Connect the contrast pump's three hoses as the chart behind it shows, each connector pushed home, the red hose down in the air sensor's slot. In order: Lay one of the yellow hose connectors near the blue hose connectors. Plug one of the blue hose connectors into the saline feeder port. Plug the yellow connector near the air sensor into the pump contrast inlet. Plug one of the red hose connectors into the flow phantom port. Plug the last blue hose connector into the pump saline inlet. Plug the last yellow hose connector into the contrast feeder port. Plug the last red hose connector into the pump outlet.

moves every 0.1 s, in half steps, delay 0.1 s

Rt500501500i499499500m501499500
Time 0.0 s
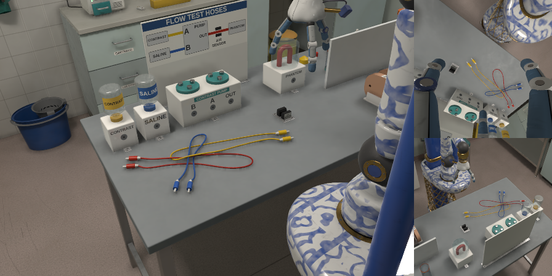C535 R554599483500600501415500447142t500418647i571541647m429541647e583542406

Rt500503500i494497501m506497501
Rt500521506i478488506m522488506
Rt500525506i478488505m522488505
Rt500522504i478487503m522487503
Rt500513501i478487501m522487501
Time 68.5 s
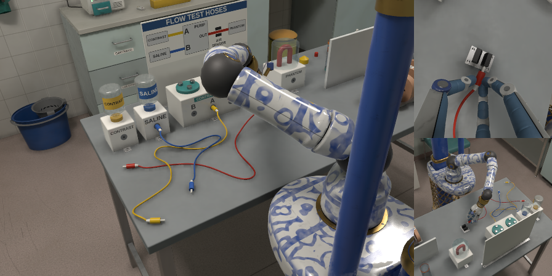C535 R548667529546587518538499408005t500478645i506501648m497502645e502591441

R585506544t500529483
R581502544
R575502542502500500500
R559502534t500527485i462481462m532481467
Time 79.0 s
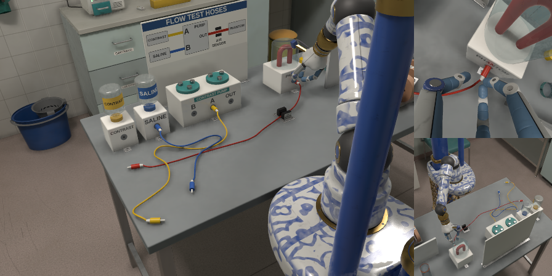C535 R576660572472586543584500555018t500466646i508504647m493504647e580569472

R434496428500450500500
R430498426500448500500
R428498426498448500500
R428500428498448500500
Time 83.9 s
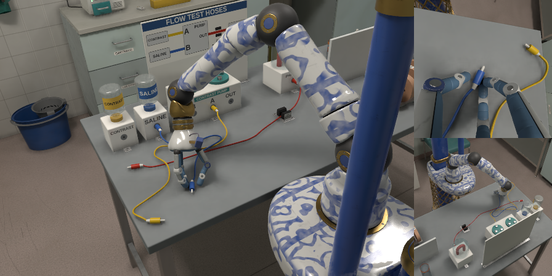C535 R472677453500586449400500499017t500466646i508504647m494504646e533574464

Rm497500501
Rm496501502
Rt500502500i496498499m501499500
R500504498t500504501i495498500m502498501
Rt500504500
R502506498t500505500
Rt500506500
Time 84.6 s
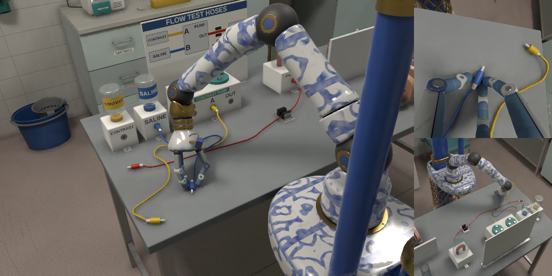C535 R472678453500586449400500499013t500470647i508503649m496502646e533574464

R500508500
Rt500505500
Rt500506500
hold
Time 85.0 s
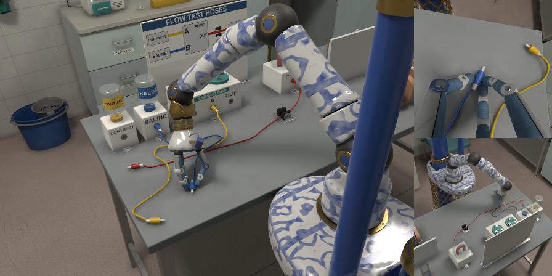C535 R473677453501586449400501499011t500473647i509503649m497502647e533574464

Rt500507498i487494493m507495496
R498510500t500519491i472485479m522487482
Rt500530483i461479462m533481466
Rt500533480i459479456m536480460
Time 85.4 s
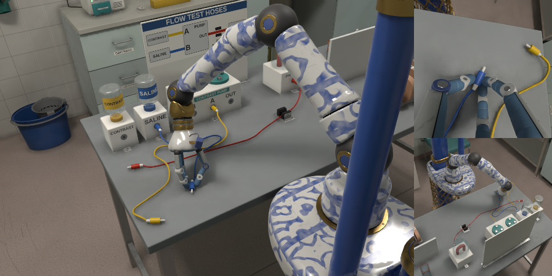C535 R473678453501586449400501499006t500476646i507501648m497501646e533574464

R498504500t500531481m536480461
R498490500t500531482i459480457m535480462
R498470500
R502450502502506502500t500528484i461480461m533481465
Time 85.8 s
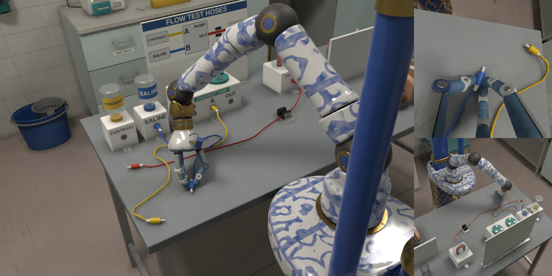C535 R472675453501586449400500499005t500478645i507501648m498502645e534573463

R506442508502514500500t500522489i466483470m528484474
R516456518500532500500t500521490i467484472m527484476
R521474529498552500500
R529482539498566500500
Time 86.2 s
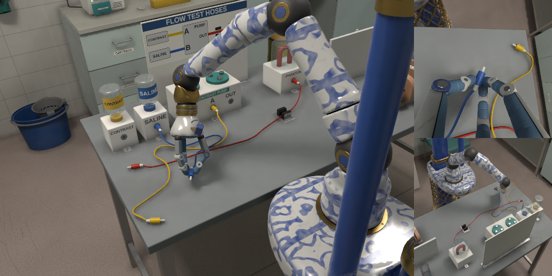C535 R475666456489586451402500522006t500477645i507501648m497501646e542565459

R533484541500574500500
R533484541500578500500t500523488i466483469m529483473
R535482541500580498500t500526486i463481465m532482469
R535482539500578498500t500529484i460480460m534480464
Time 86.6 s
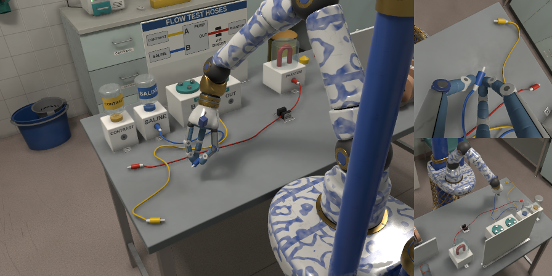C535 R481663465465586464429500570006t500477645i507501648m498501646e553555452

R533484537500578500500t500530482i459479457m535480461
R533484539500578500500
R533486539500576498500m535480462
R527492539502578494500
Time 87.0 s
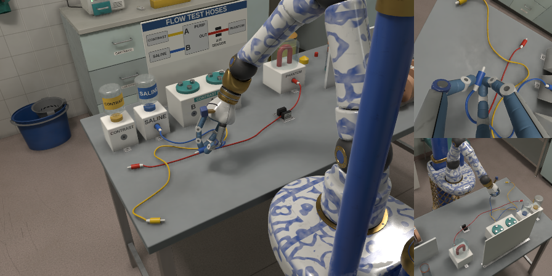C535 R488659474451587488478501597005t500478645i507501648m498502645e560548441

R523500543502578492500
R519504545500578492500
R517508546498578492500
R513508546498578490500
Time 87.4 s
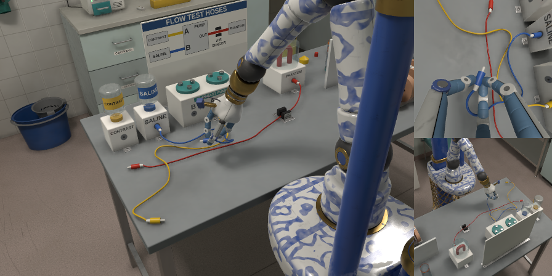C535 R492660484457589515534501594005t500478645i507501648m498502645e558546434

R511510548498578490500
R509510550498578492500
R506512556498576494500
R494514572506562500500
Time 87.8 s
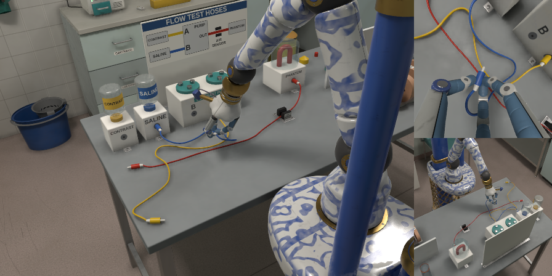C535 R495662495474591531579501561005t500478645i507501648m498502645e546548429

R480520585512546504500
R472524587514532504500
R468524577514522502500
R472518559
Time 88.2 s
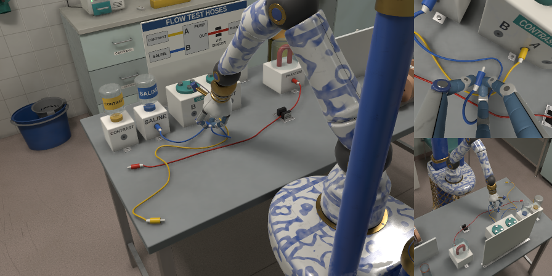C535 R490666513481588544592501538005t500478645i507501648m498502645e531556433

R479514539506502500500
R491508520502500500500t500528485i461480461m533480466
Rt500525487i463482466m530482470
Rt500521490i467484472m527484476
